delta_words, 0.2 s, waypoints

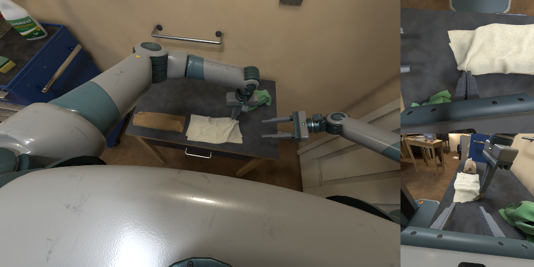R 308 638 310, -85 50 14, 16 -1 99, 68. L 175 663 397, -1 100 0, -100 -1 -2, 2. Base. Camera 1472, 0 91 41, 100 0 0

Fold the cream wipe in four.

R right 0 L left 6 up 19 near 5 tipnear 1 ccw 10 close 2 B500500500
